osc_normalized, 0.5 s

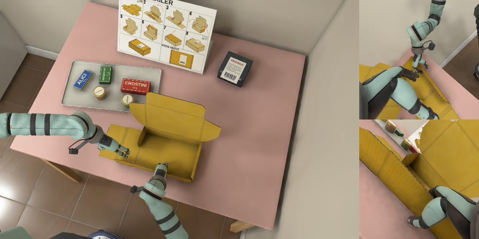R 528 -104 801, 6 1 -100, 99 14 6, 27, tips 13 20 105, 18 59 106, 3 60 105. L 508 73 934, -1 5 -100, -17 98 5, 81, tips 12 10 103, 18 -89 104, 3 -90 105. Base. Camera 297 -293 2080, 35 16 -93, 41 -91 0

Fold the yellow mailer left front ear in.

[0.000, 0.000, 0.000, 0.000, 0.000, 0.000, 0.75, 0.000, 0.057, 0.000, 0.000, -0.068, 0.000, 0.000, -0.060, 0.000, 0.000, 0.000, 0.000, 0.000, 0.000, 0.000, -1.00, 0.000, 0.000, 0.000, 0.000, 0.000, 0.000, 0.000, 0.000, 0.000, 0.000, 0.000, 0.000]
